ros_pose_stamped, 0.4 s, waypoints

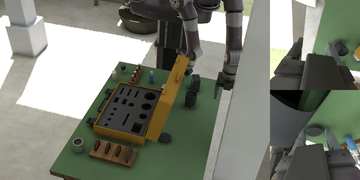R 232 98 20, -22 -35 -91, 85 -52 0, 60. L 488 356 148, 0 0 -100, 0 -100 0, 71. Base. Camera 1741 304 1177, -74 -22 -64, -29 96 0
right_pose: {position: {x: 0.2323, y: 0.0980, z: 0.0202}, orientation: {x: 0.852, y: 0.478, z: -0.186, w: 0.102}}
right_gripper: {position: 0.0600}
left_pose: {position: {x: 0.4879, y: 0.3557, z: 0.1475}, orientation: {x: 1.000, y: -0.002, z: -0.002, w: 0.002}}
left_gripper: {position: 0.0710}
base: {forward: 0.0000, left: 0.0000, turn_left: 0.000}

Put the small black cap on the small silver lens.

right_pose: {position: {x: 0.2323, y: 0.0988, z: 0.0204}, orientation: {x: 0.852, y: 0.478, z: -0.187, w: 0.103}}
right_gripper: {position: 0.0380}
left_pose: {position: {x: 0.4879, y: 0.3556, z: 0.1475}, orientation: {x: 1.000, y: -0.002, z: -0.002, w: 0.002}}
base: {forward: 0.0000, left: -0.0001, turn_left: 0.000}
